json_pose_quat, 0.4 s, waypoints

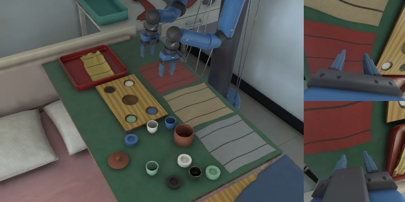R 458 8 63, 13 0 -99, 99 2 13, 53. L 454 205 63, 13 -1 -99, 99 2 13, 52. Base. Camera 1183 1352 1097, -36 -64 -67, -88 48 2
{"right": {"position": [0.458, 0.008, 0.063], "rotation": [0.048, 0.699, 0.711, 0.047], "gripper": 0.053}, "left": {"position": [0.454, 0.205, 0.063], "rotation": [0.050, 0.700, 0.711, 0.045], "gripper": 0.052}, "base": [0.000, 0.000, 0.000]}

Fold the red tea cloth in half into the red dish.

{"right": {"position": [0.421, 0.045, 0.040], "rotation": [0.006, 0.701, 0.713, 0.006], "gripper": 0.056}, "left": {"position": [0.416, 0.242, 0.041], "rotation": [0.007, 0.702, 0.712, 0.006], "gripper": 0.056}}
